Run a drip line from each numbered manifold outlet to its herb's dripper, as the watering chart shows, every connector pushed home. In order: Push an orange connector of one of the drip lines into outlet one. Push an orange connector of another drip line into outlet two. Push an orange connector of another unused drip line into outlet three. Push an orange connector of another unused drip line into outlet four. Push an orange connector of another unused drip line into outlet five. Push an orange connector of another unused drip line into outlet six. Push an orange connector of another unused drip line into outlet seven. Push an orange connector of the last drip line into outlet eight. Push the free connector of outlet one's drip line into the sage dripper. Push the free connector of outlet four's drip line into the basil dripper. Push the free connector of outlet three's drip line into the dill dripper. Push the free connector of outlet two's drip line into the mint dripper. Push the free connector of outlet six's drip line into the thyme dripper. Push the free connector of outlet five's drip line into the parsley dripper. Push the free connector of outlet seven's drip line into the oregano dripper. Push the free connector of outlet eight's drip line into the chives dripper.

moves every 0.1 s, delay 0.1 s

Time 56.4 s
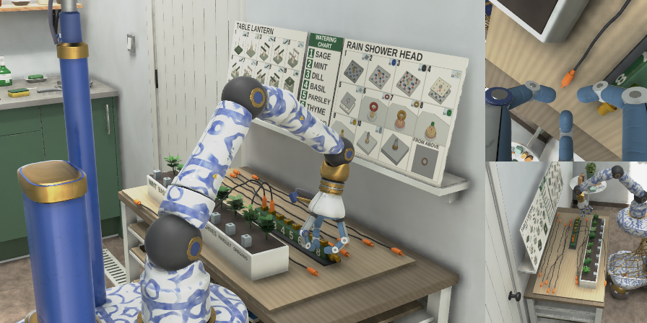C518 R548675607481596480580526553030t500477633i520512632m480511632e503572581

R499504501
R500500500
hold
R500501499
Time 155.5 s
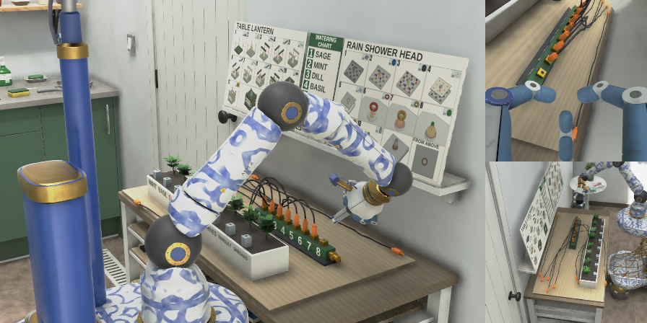C518 R568653618475564573581472552030t500477632i521512632m480511632e520567548

R516506505486508488500
R517510507486507488500
R518512510486507489500
R520516513486507489500
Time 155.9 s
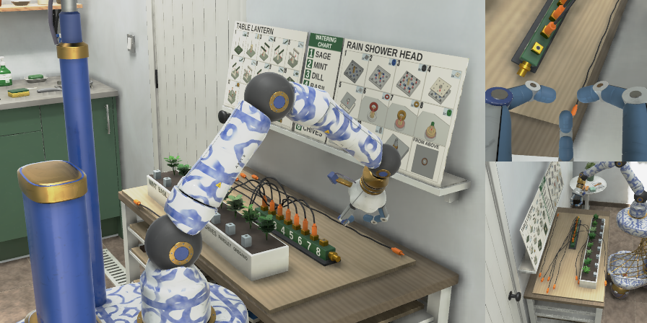C518 R575655619495580560581468549030t500477632i521512632m480511632e514565553

R522520515486507488500
R524524517486507487500
R526526519487506487500
R529529521487506488500
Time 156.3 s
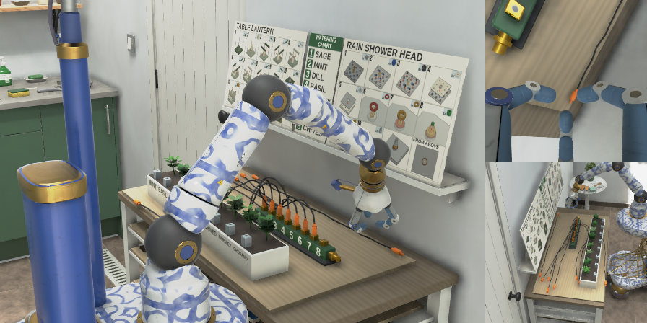C518 R585664625513589543581465547030t500477632i521512632m480511632e513569564

R530531522487506488500
R526528519489505490500
R520522515492503492500
R512513508495502495500
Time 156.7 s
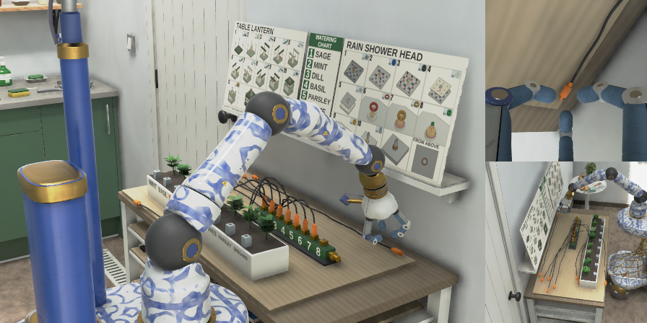C518 R597675633530592526579461548030t500477632i521512632m480511632e515581581

hold
R500501500
hold
hold
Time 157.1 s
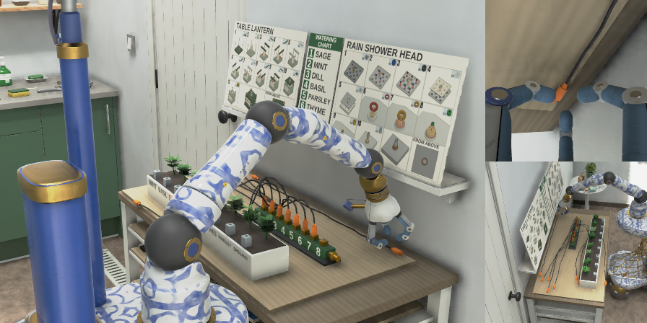C518 R600678635534592521578460548030t500477632i521512632m480511632e515586585

hold
Rt500509505i493496502m507496502
Rt500512502
Rt500518493i493496502m506497502
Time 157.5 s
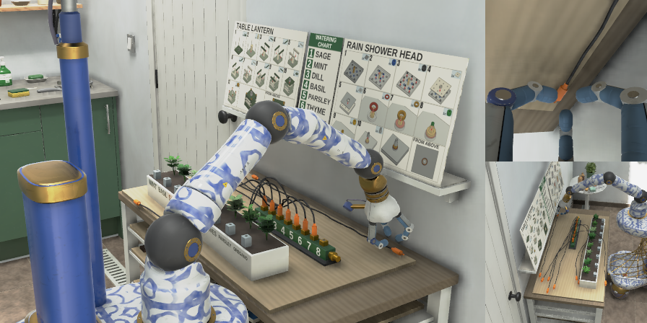C518 R600679635534592521578460548023t500482636i518510634m483509634e515586585

Rt500520489i498499503m502499503
Rt500519488i500500504m499501504
Rt500517486i502501504m498501504
Rt500516485i503502504m497502504
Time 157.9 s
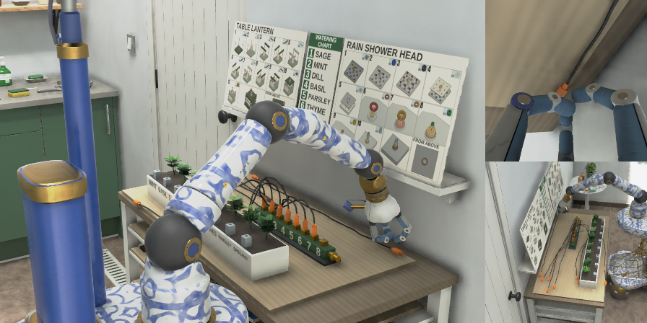C518 R600679635534592521578460548011t500506623i515508638m485508638e515586585

Rt500514486i503502504m497502504
Rt500512487i504502504m497502504
Rt500509490i504502504m496502504
Ri504502504m496502504
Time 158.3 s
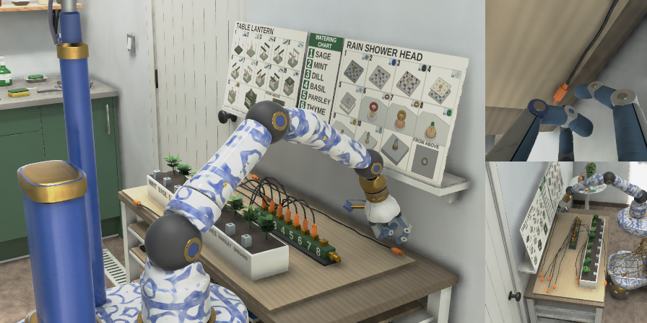C518 R600679635534592521578460548029t500524605i519511643m481511643e515586585

Rt500503498i503502503m496502503
R499501503t500501501i502501502
R497509516501500499500
R496517529501501498500
